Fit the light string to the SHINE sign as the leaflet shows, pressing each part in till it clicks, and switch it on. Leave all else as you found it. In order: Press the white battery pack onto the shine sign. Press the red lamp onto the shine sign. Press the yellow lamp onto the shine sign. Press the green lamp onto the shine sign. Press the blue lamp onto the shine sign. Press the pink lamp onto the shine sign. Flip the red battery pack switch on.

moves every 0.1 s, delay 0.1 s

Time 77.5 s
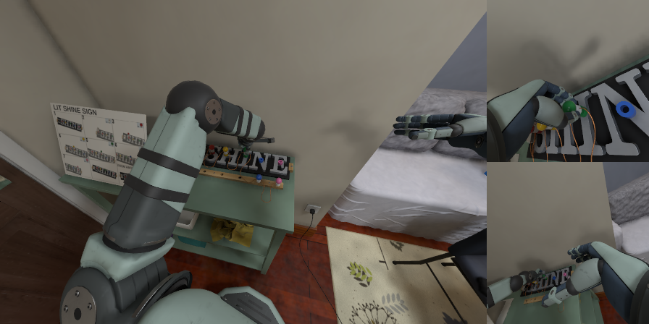C546 R573539313415530542550525583081t513490603i518589604m503590605r489590602e612540205 L500621388499600502522502403010t512472604i520450605m505450605r492464547e476532314

L498512498
L498514498
L499513499
L499515498
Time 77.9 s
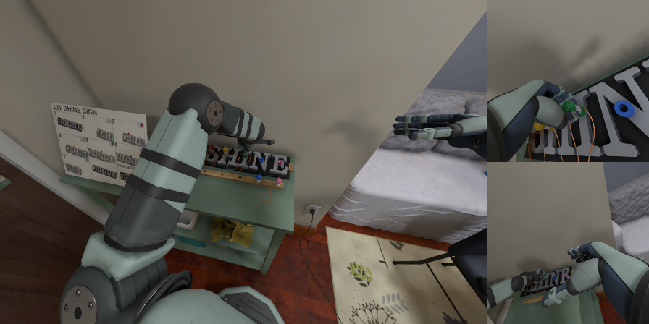C546 R573539313415530542550525583081t513490603i518589604m503590605r489590602e612540205 L500622388499600502522502403010t512472604i520451605m505450605r492464547e476533315

L499500500499500500500
hold
hold
hold
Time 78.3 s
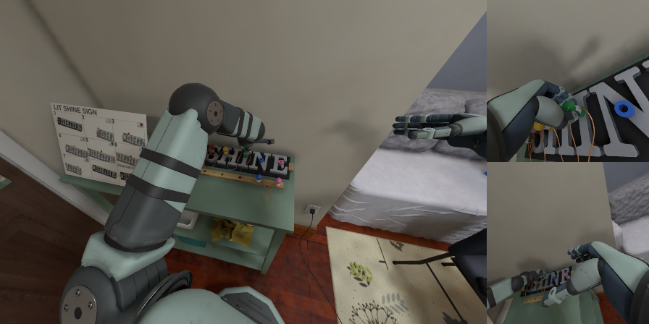C546 R573539313415530542550526583081t513490603i518589604m503590605r489590602e612539205 L500622388499600501523502403010t512473604i520451605m505450605r492464547e476532315

hold
hold
L499501498499501500500t502485495i499506498m500507497
Lt501495499i500502499m500502499
